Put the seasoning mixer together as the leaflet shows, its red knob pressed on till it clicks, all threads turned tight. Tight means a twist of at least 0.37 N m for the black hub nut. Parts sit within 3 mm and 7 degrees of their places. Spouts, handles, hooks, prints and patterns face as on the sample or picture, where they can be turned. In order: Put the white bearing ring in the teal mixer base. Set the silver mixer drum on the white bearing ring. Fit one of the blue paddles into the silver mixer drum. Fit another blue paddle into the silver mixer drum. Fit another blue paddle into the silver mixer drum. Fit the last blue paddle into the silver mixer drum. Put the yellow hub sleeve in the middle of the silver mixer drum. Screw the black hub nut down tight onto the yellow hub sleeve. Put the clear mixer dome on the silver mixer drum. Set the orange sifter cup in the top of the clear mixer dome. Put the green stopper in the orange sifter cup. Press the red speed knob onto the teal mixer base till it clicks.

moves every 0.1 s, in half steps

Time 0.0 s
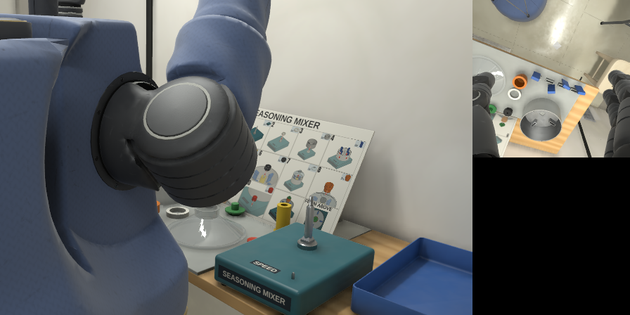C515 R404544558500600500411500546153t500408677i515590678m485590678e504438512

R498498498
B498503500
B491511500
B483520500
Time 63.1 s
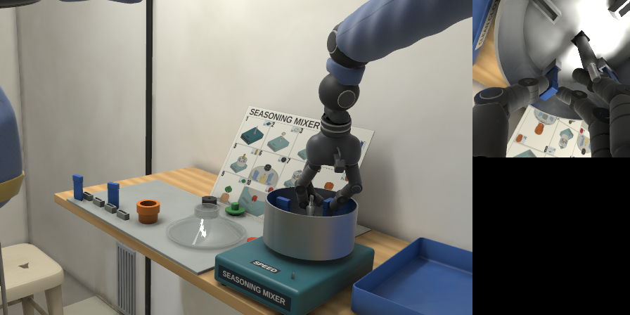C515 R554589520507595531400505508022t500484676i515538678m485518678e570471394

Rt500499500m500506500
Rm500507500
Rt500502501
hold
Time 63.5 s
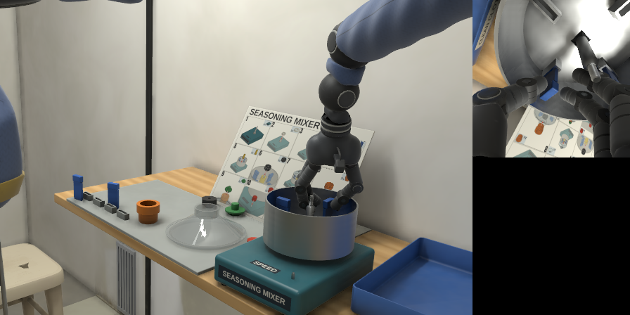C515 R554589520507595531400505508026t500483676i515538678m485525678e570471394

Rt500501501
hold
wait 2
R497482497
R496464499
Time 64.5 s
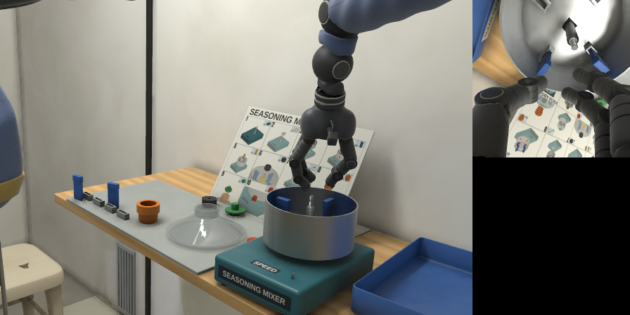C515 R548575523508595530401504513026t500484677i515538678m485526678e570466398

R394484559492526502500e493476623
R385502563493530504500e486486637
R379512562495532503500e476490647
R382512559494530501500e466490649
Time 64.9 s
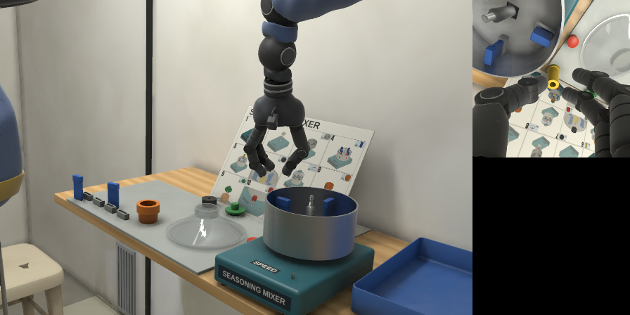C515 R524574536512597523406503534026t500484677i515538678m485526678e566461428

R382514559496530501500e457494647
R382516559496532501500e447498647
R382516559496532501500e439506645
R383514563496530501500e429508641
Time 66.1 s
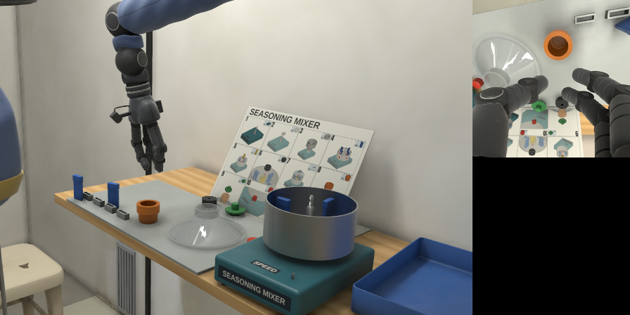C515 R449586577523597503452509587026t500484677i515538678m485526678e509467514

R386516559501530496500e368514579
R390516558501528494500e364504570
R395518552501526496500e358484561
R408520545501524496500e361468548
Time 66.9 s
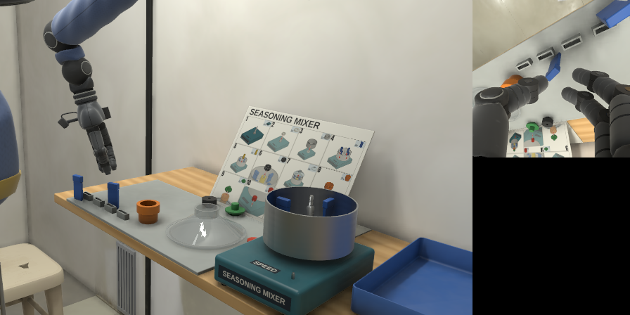C515 R416595595529596495481511598026t500484677i515538678m485526678e461461535

R502500498500500502500
hold
Rt500491500i500487500m500497500
R495510497i500485500e490500502
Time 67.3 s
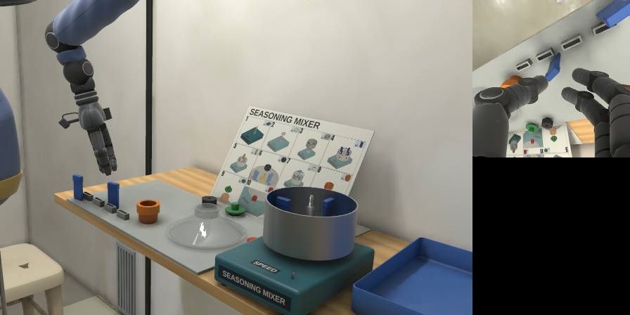C515 R416595595528596495481511598026t500483677i515536678m485526678e461461535

R495526497502500500500e479500505
R498538498e482508504
R498542498502502502500e493524504
R498536498
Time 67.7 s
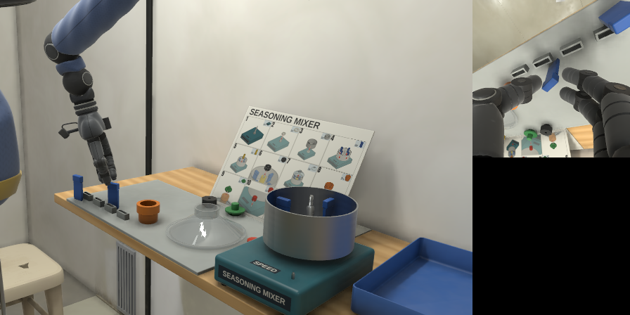C515 R415603595528596496482510598026t500475677i515524678m485523678e458462536

R500524498500500500500
R500510498
R498502498
hold
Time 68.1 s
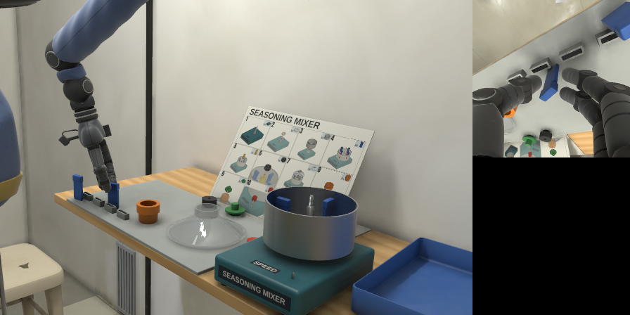C515 R416607595528596495482510598026t500475677i515524678m485523678e457465536

hold
hold
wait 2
R502498498
hold
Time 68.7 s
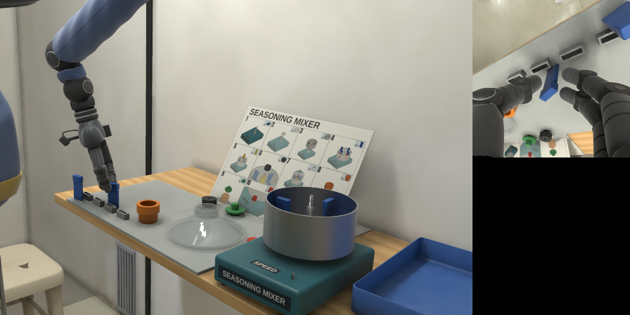C515 R416607595528596495482510598026t500475677i515524678m485523678e457465536

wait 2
Rt500506501i500506500m500496501
hold
Rt500506501i500506500m500495501
Rt500508499i500506500m500493499
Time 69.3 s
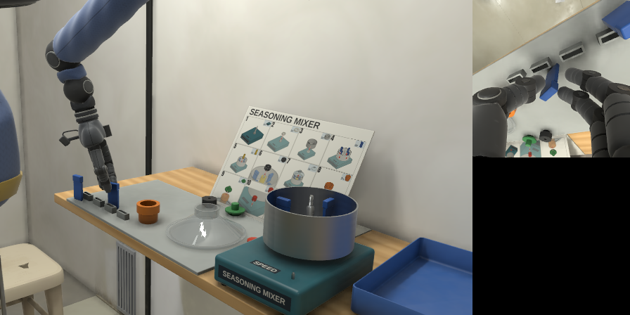C515 R416607594528596495482510598021t500481678i515529678m485520679e458465536

Rt500507499i500507500m500493499
Ri500507500m500492498
Rt500503499i500506500m500493498
Rt500505499m500492498
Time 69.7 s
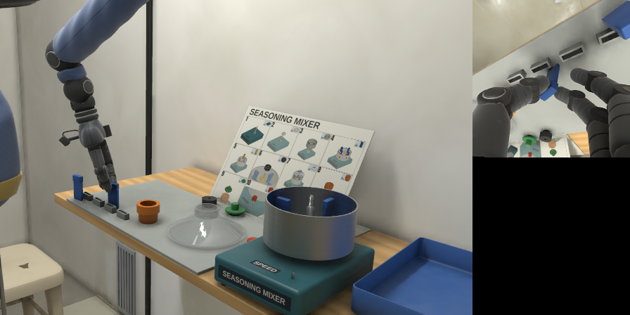C515 R416607594528596495482510598017t500486677i515536678m485515678e458465536

Rt500507498m500492498
Rt500509497m500491497
Rt500509496m500490496
Rt500510496
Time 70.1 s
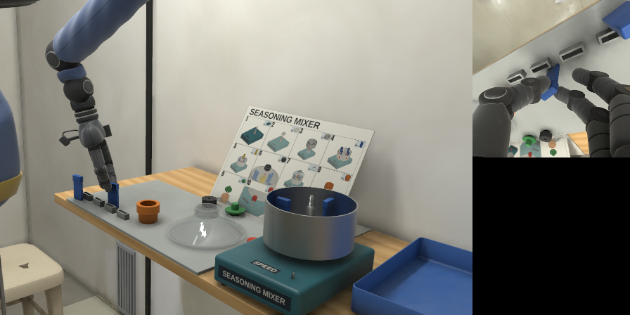C515 R416607594528596495482510598017t500488677i515538678m485514679e458465536

R498496498t500510495
R500484498
R500468498
R507442494
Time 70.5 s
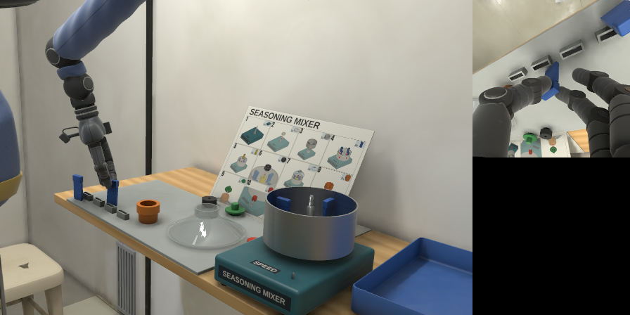C515 R416604595528596496482510598016t500489676i515538678m485516679e458463536

R517424486e528450488
R542420468500504500500e554440477
R569426450498506500500e577442468
R589442439498506500500e595448458
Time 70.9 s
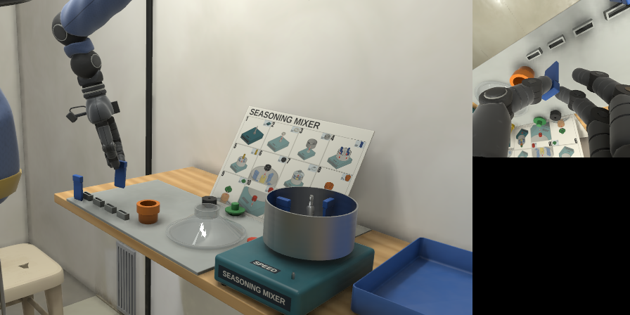C515 R425588588528596495484509598015t500489676i515538678m485516679e470450530

R596454433498506500500e598456453
R597466431498506500500e598468451
R599468430498506498500e597474447
R597470429498506498500e592478444
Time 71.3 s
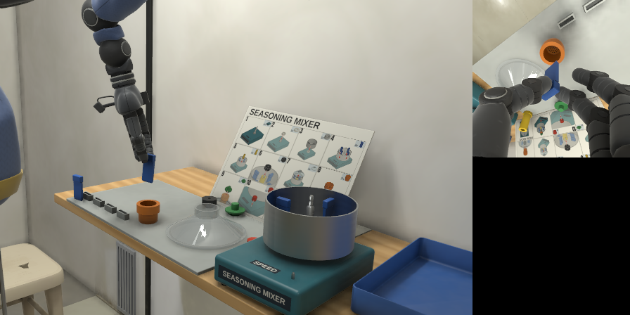C515 R447580574527596494488509599015t500489676i515538678m485516679e492440519

R595470431498508498500e589474439
R595470431498508498500e587472433
R597470431498506498500e585476430
R597470431498506498500e582480426
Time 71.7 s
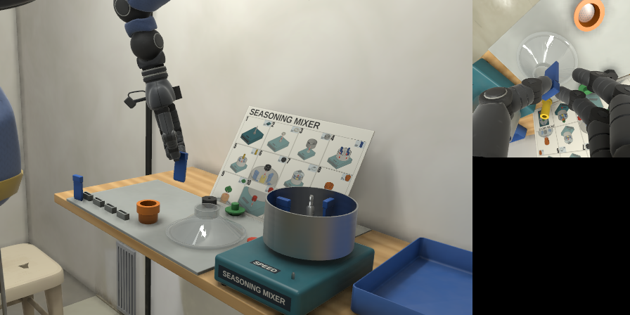C515 R468574558527596493492510599015t500489676i515538678m485516679e512434503

R596470433498506500500e576478421
R597470431498506500500e575478415
R597470431498506498500e573482414
R597468431498508498500e570486410
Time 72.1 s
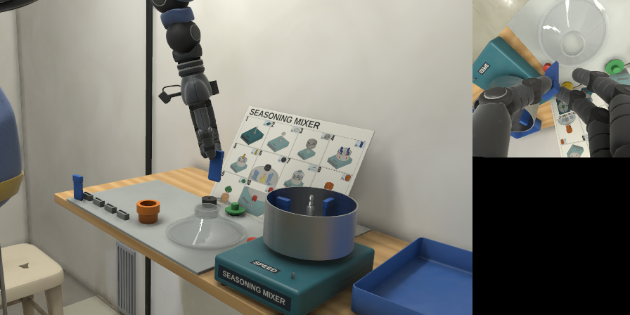C515 R490568543527596491497510599015t500489676i515538678m485516679e529428484

R595468431498508498500e563486408
R595470431500506498500e558488405
R597468431500506498500e557490399
R597468431498506498500e553494400
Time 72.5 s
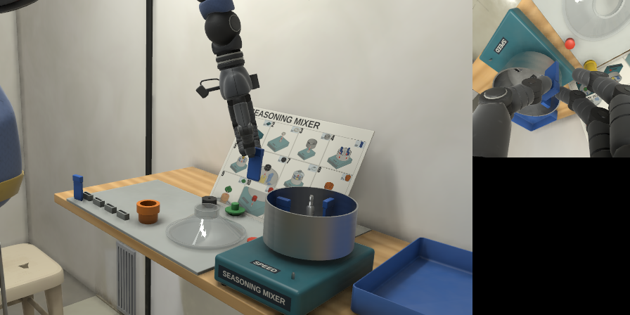C515 R512562528526596490502510599015t500489676i515538678m485516679e543424462

R595470431498506498500e549498399
R597472431500506498500e544502396
R597480431499506496500e541510399
R595494431499506496500e538520405
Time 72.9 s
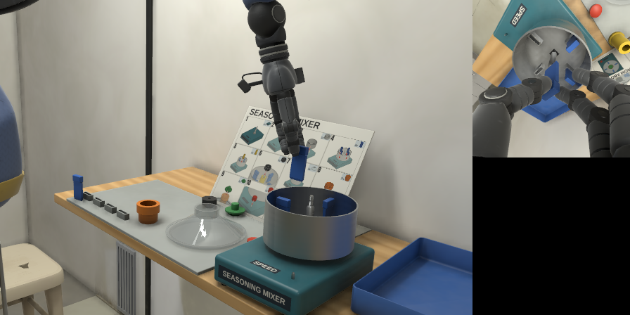C515 R534557513526596488506510599015t500489676i515538678m485516679e553424438

R590514437498506498500e534528416
R571540449498504498500e529540446
R547564465500504498500e523546474
R525580482e517548502
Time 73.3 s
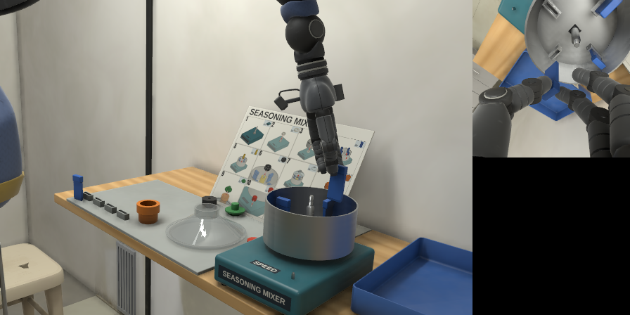C515 R551565502526596487510511599015t500489676i515538678m485516679e560431425

R506584492e512548518
R496562499
R496536499
R496514499
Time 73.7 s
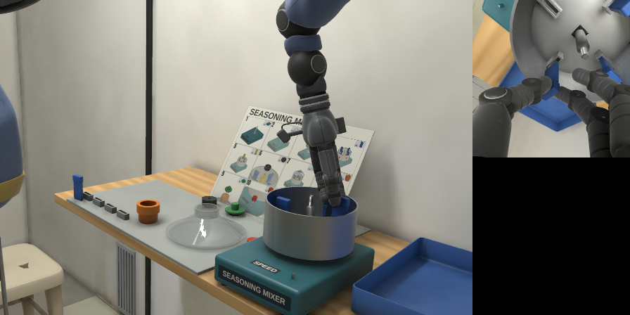C515 R552580501526595486510512599015t500489676i515538678m485516679e561439429

hold
hold
hold
hold
hold
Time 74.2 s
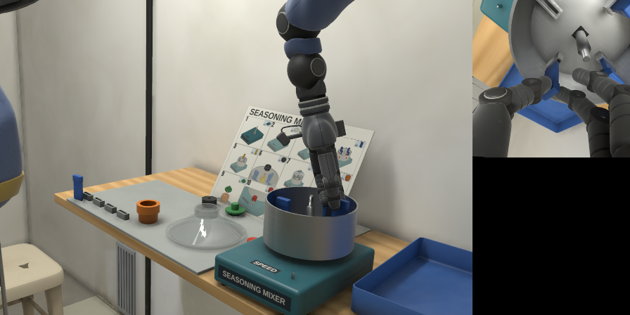C515 R552581501526596487510511599015t500489676i515538678m485516679e561439429

R496496499
R496494499
hold
hold
hold
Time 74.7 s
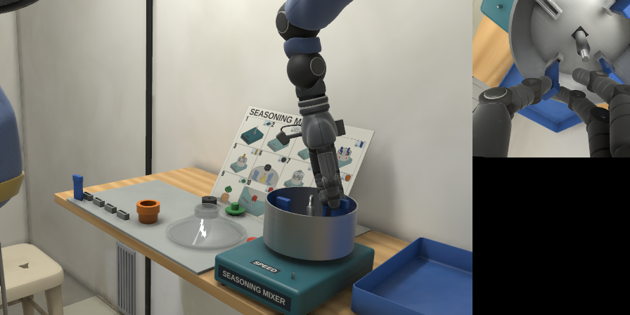C515 R552580501526596487510511599015t500489676i515538678m485516679e561439429

R496500499503498495500
R493504495508494490500
R494506493509494488500e512528481
R497506495508496490500e516538478
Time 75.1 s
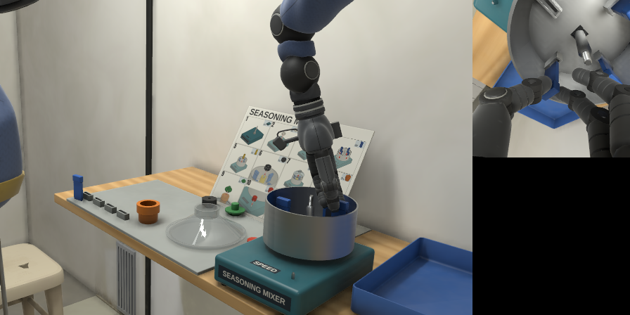C515 R551581501532594492508506600015t500489676i515538678m485516679e562441427

R497508497505496495500
R496508499
R496506499
R496506501
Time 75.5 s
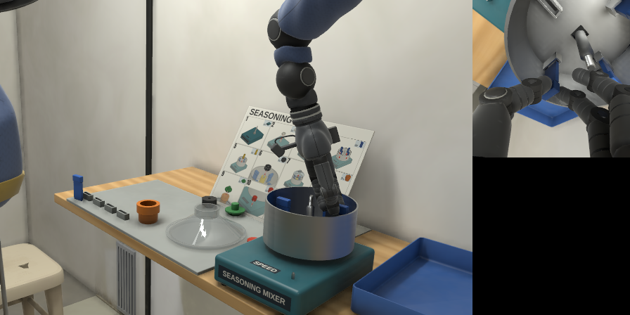C515 R551584500534594494506504600015t500489676i515538678m485516679e564445426

R496508499
R498508498
R498506498
R498506498
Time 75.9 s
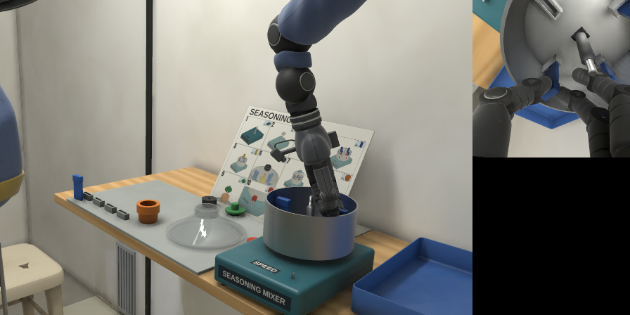C515 R551586500534594494506504600015t500489676i515538678m485516679e564446426

R498506498
R498506498
R496506499
R496506499
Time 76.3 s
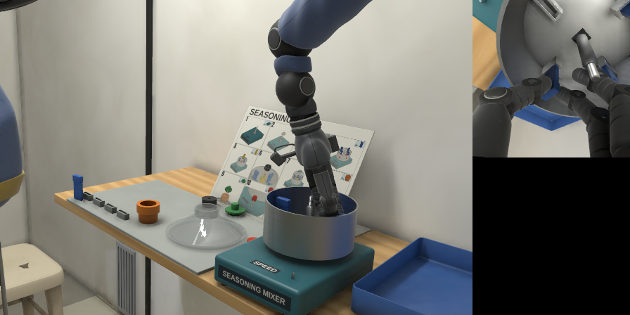C515 R551588500534594494506504600015t500489676i515538678m485516679e564447427

R496504499
hold
R498498498
hold
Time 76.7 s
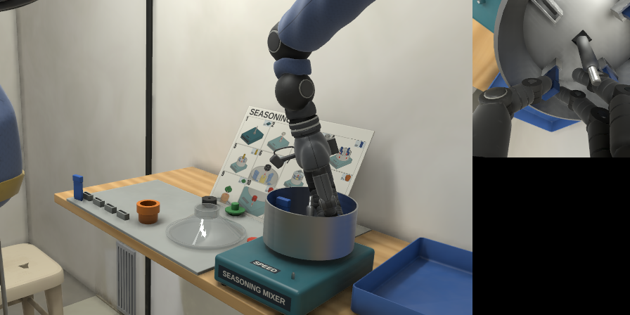C515 R551589500534594494506504600015t500489676i515538678m485516679e564448427

hold
Rt500494500m500504499
Rt500495499
Rt500495498m500504499
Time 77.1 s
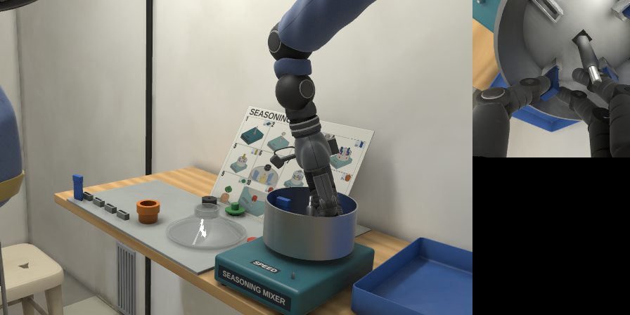C515 R551589500534594494506504600020t500486675i515538678m485518678e564448427

Rt500496500m500505500
Rt500499501m500506500
Rt500500502m500506501
Rt500501501m500504500
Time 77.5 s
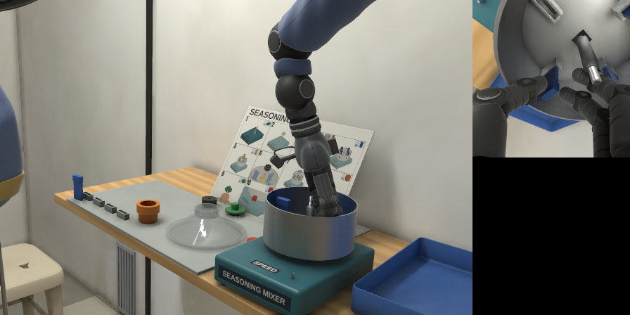C515 R551589500534594494506504600026t500483676i515538678m485524678e564448427

hold
hold
R496494499m500501500
R496484499
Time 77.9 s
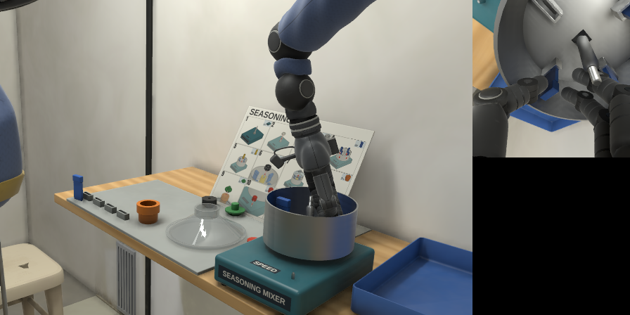C515 R551589500534594494506504600026t500484676i515538678m485526678e564448427

R496468501
R493442504500498500500
R485420507498494500500e494464483
R462420523493480506500e487458505
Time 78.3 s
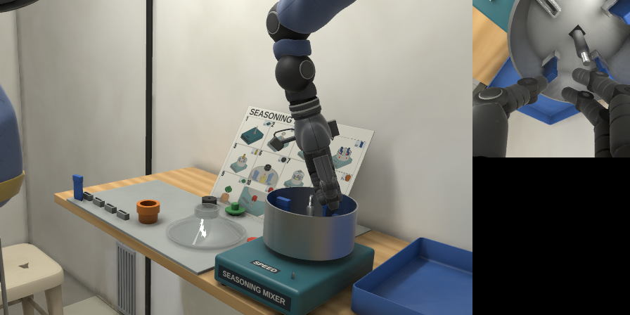C515 R550578501534594495504504600026t500484676i515538678m485526678e563442424

R437434541490468509500e482462531
R420458555488458511500e479472554
R408480564487450513500e477482569
R404498565487446513500e476492575
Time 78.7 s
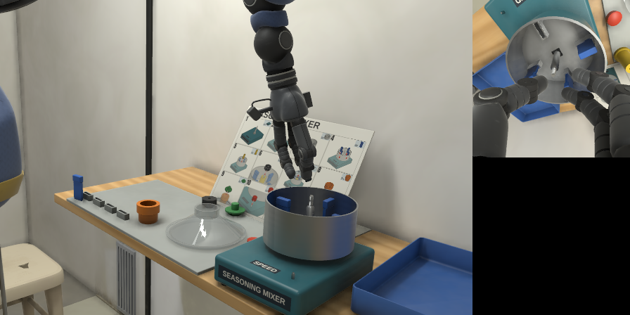C515 R534568512528596496473512596026t500484676i515538678m485526678e558435435

R402508565489446515500e478502573
R402512563491446514500e476504573
R402514563493444514500e473506572
R404514563495446513500e472510568
